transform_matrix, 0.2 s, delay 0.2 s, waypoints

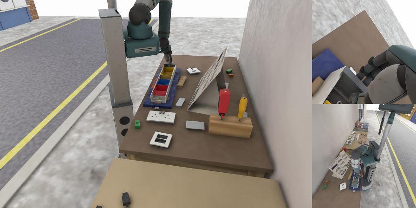R 329 309 66, 18 -7 -98, 47 88 2, 23, tips 15 28 125, 23 66 126, 6 66 125. Base. Camera -164 -1141 688, 21 81 -54, 96 -27 -3
matrix: -0.866 0.468 0.176 0.329 0.463 0.883 -0.072 0.309 -0.189 0.019 -0.982 0.066; gripper: 0.023; thumb: 0.015 0.028 0.125; index: 0.023 0.066 0.126; middle: 0.006 0.066 0.125
base: 0.000 0.000 0.000

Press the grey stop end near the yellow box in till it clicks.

matrix: -0.864 0.475 0.167 0.329 0.469 0.880 -0.077 0.309 -0.183 0.012 -0.983 0.083; thumb: 0.015 0.027 0.125
